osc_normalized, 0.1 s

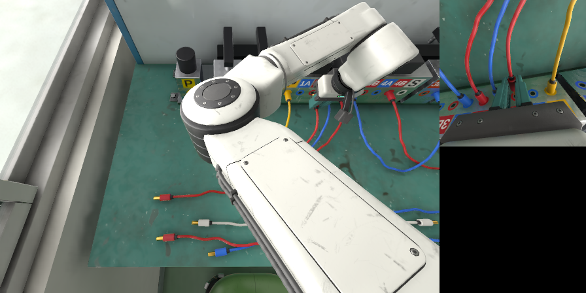R 837 -100 81, 24 1 -97, 0 100 0, 15. Base. Head 0 67. Camera 500 195 542, 39 0 -92, 0 -100 0

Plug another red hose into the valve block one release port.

[0.019, 0.001, -0.001, -0.015, -0.001, 0.001, 0.99, 0.000, 0.000, 0.000, 0.000, 0.000]
